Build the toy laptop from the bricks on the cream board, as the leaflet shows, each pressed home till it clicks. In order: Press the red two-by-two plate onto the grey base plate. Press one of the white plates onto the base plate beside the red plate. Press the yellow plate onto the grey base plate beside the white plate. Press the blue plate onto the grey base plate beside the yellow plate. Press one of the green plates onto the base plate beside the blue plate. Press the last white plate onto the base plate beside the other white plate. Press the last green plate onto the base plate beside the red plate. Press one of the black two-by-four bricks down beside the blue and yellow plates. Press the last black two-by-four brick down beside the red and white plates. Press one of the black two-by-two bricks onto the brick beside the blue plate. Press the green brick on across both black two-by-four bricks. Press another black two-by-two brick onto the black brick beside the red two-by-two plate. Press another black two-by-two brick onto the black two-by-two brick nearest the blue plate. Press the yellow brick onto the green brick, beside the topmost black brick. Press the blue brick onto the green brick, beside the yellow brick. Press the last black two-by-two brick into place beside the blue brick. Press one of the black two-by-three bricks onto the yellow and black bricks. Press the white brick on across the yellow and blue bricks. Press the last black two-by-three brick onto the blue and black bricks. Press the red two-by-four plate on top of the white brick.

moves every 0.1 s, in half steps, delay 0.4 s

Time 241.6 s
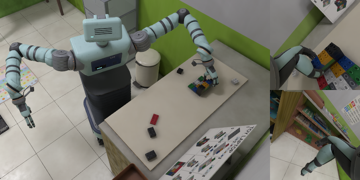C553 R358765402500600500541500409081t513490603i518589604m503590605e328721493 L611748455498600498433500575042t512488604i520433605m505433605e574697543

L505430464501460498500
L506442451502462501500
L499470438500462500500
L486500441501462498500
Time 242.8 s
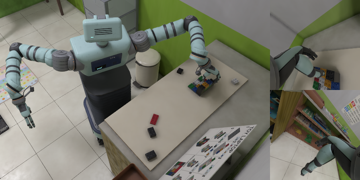C553 R358765402500600500541500409081t513490603i518589604m503590605e328721493 L604730442500600499400500506047t513490605i520431605m505431605e582693520

L455520571503462504500
L457522572502460501500
L458524571502460501500
L459524569503462504500
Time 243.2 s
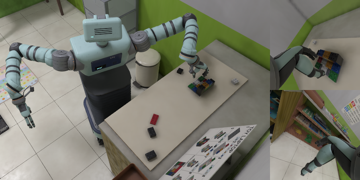C553 R358765402500600500541500409081t513490603i518589604m503590605e328721493 L593736458502600498403501474047t513490605i520431605m505431605e580693527

L464526565503462504500
L467530557504462502500
L476532546504462502500
L482532534501464503500e497494501
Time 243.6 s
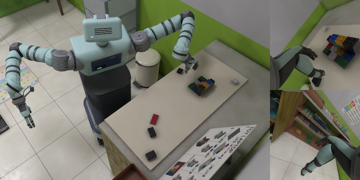C553 R358765402500600500541500409081t513490603i518589604m503590605e328721493 L583741473502600499416501446047t513490605i520431605m505431605e578693533

L491528518501472503500
L495524509502484501500
L498512504500494500500
L499502502
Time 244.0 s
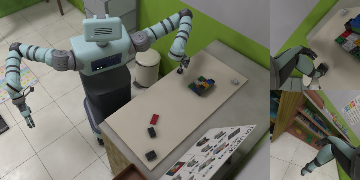C553 R358765402500600500541500409081t513490603i518589604m503590605e328721493 L577747484501600500432501427047t513490605i520431605m505431605e577693537

hold
hold
L499502506500498500500t500498500i500503500m501503500
L499510511t500496500i500502500m500502500
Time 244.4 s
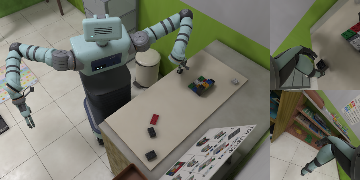C553 R358765402500600500541500409081t513490603i518589604m503590605e328721493 L575753487500600501446501416047t513490605i520431605m505431605e577693536

L500514509t500488499i500505500m500506499
L500516504t500499500i500501500m500501500
L499516502t500501500m500501500
L499516502t500502500i501500500
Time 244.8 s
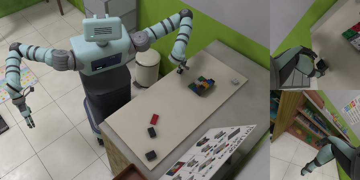C553 R358765402500600500541500409081t513490603i518589604m503590605e328721493 L575754488500600501446501416045t513489605i520433605m505432605e577693536

L499512502i500502500m500502500
L499508502i500502500
hold
hold
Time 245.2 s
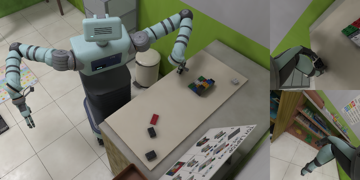C553 R358765402500600500541500409081t513490603i518589604m503590605e328721493 L575758488500600501446501416039t513486605i520435605m505435605e577693536

Lt500497500i500503500m500503500
Lt500495500i500505500m500505500
Li500505500m500505500
L499498502t500495500i500505500m500505500
Lt500496499i500502499m500502499
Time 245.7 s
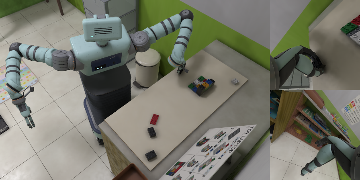C553 R358765402500600500541500409081t513490603i518589604m503590605e328721493 L575760488500600501446501416036t513485605i520437605m505437605e578693535

Lt501487497i499506499m500505498
Lt502478493i499510497m500509496
Lt502476492i499511497m500511496
Lt502476492i499513496m500512496
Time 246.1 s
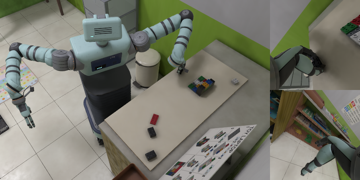C553 R358765402500600500541500409081t513490603i518589604m503590605e328721493 L575760488500600501446501416029t513482605i520441606m505441606e578693535

Lm499512496
hold
Li498512497
hold
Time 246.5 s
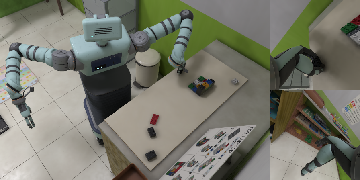C553 R358765402500600500541500409081t513490603i518589604m503590605e328721493 L575760488500600501446501416026t513480604i520441605m506441605e578694535

L499494502
L499484502500504500500
L500470500500510500500
L506456492500522500500e490484511
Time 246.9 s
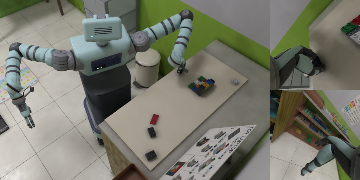C553 R358765402500600500541500409081t513490603i518589604m503590605e328721493 L575760488500600501446501416026t513480604i520441605m505441605e578693535

L513448480500532500500e490478506
L522448462500536500500e497484492
L534452443500536500500e507492474
L542460434500536500500
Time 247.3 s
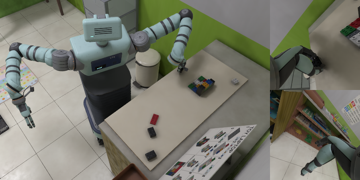C553 R358765402500600500541500409081t513490603i518589604m503590605e328721493 L575755488500600501441501419026t513480604i520441605m505441605e577693537

L545466431500536500500
L546470429498536499500
L546474429498536499500
L546478429498538499500
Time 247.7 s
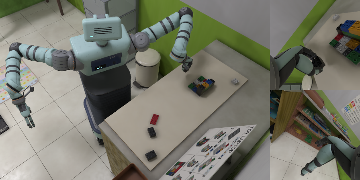C553 R358765402500600500541500409081t513490603i518589604m503590605e328721493 L581745478500600501422501437026t513480604i520441605m505441605e576689535

L547480428498538499500
L549482429499536497500
L551482430499536497500
L553482430498536499500
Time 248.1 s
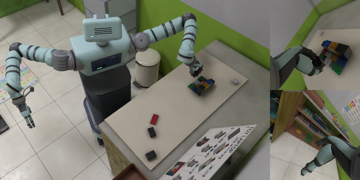C553 R358765402500600500541500409081t513490603i518589604m503590605e328721493 L591739462499600501408500461026t513480604i520441605m505441605e580693527

L554482431496538498500
L559480436496538498500
L560476446498536499500
L558470481499536497500
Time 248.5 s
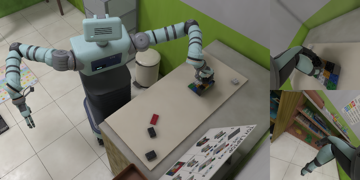C553 R358765402500600500541500409081t513490603i518589604m503590605e328721493 L602735446500600502401500488026t513480604i520441605m505441605e584699519

L550468522497538496500
L529480561496536498500t501477493
L506496582498536499500
L492510584498536499500
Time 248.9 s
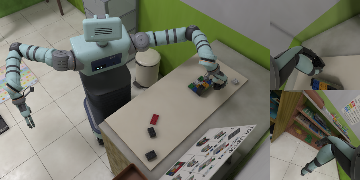C553 R358765402500600500541500409081t513490603i518589604m503590605e328721493 L615731434499600502401499515026t513480604i520441605m505441605e586703511

L486526578500536500500e438426583
L486540565499536502500
L491550547499536502500
L497548528499536502500
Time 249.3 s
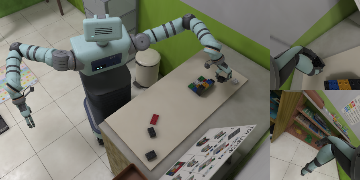C553 R358765402500600500541500409081t513490603i518589604m503590605e328721493 L620729447502600501409501542026t513480604i520441605m505441605e581694526

L498542512499534502500
L499532506500526500500
L498522504500514500500
L499510502500506500500
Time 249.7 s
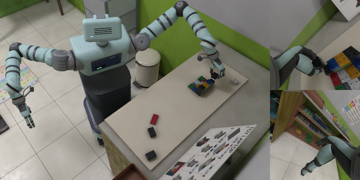C553 R358765402500600500541500409081t513490603i518589604m503590605e328721493 L618739459501600500424501565026t513480604i520442605m505442605e570682541

hold
hold
L496500500499500502500
L494504499498500504500
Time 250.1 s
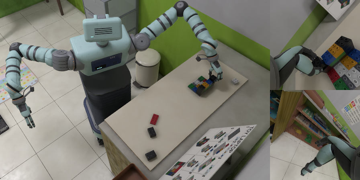C553 R358765402500600500541500409081t513490603i518589604m503590605e328721493 L618746460501600500436501577026t513480604i520442605m505442605e569683542

L496504500
L497502501
L497502501
hold
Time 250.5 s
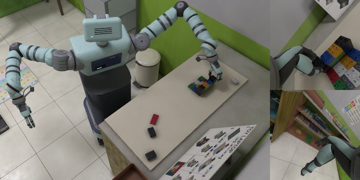C553 R358765402500600500541500409081t513490603i518589604m503590605e328721493 L617746460500600499437501577026t513480604i520442605m505442605e570684542

L500500500
L500500500
L499502502
hold
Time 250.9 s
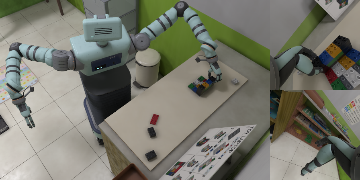C553 R358765402500600500541500409081t513490603i518589604m503590605e328721493 L617747460500600499436500577026t513480604i520442605m505442605e570684542

L499502502
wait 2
L499508502t503469487i498516495m500515494
L499516502t503467487i498517495m500516494
L499520502t504467486
L501526503m499516494
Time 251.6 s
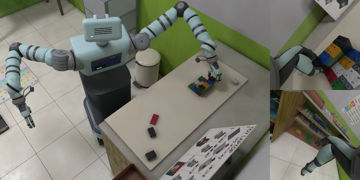C553 R358765402500600500541500409081t513490603i518589604m503590605e328721493 L617748460500600499436501577026t512480604i520442605m505442605e570684541

L501530503
L502534501
L502536501501500503500
hold
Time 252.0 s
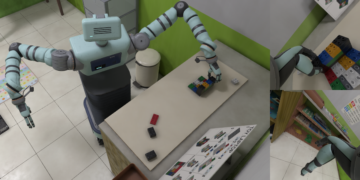C553 R357765402501600500541500409081t513490603i518589604m503590605e328721493 L617748460501600498436502577025t512479604i519442605m506442605e570684541

hold
L502528501
L502522501
L502516501
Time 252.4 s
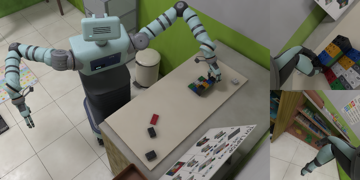C553 R357765402501600500541500409081t513490603i518589604m503590605e328721493 L617749460501600497436503577025t512479604i519442605m505442604e571684541

L502510501
L502504501
L501498503
L501494503
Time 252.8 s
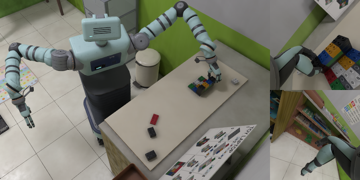C553 R357765402500600500541500409081t513490603i518589604m503590605e328721493 L617748460501600498436502577025t512479604i519442605m505442604e570684541

L499490502
L499488502
hold
hold
